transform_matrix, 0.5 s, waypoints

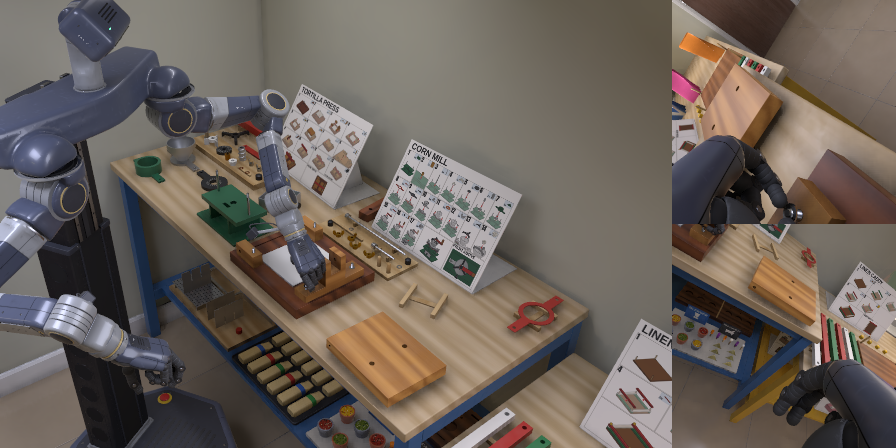R 391 -374 207, 1 0 -100, 71 71 0, 44, tips 15 17 124, 24 77 125, 6 77 126, -10 40 66, -21 39 59. L 469 179 61, 16 16 -98, -71 71 0, 3, tips 18 -33 106, 19 -58 108, 7 -45 65, -10 -42 57, -22 -41 52. Base. Camera 1046 -1105 1172, -31 78 -54, 93 37 1
right matrix: -0.706 0.708 0.005 0.391 0.708 0.706 -0.002 -0.374 -0.005 0.002 -1.000 0.207; gripper: 0.044; thumb: 0.015 0.017 0.124; index: 0.024 0.077 0.125; middle: 0.006 0.077 0.126; ring: -0.010 0.040 0.066; little: -0.021 0.039 0.059
left matrix: -0.689 -0.708 0.157 0.469 -0.690 0.707 0.156 0.179 -0.221 -0.001 -0.975 0.061; gripper: 0.003; thumb: 0.018 -0.033 0.106; index: 0.019 -0.058 0.108; middle: 0.007 -0.045 0.065; ring: -0.010 -0.042 0.057; little: -0.022 -0.041 0.052
base: 0.000 0.000 0.000

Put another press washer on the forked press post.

right matrix: -0.706 0.708 0.005 0.391 0.708 0.706 -0.003 -0.374 -0.006 0.002 -1.000 0.207; index: 0.025 0.076 0.126; middle: 0.006 0.076 0.126
left matrix: -0.679 -0.718 0.155 0.469 -0.700 0.696 0.160 0.179 -0.222 0.000 -0.975 0.052; gripper: 0.000; thumb: 0.019 -0.038 0.104; index: 0.018 -0.055 0.106; little: -0.021 -0.041 0.052
base: 0.000 -0.001 0.000
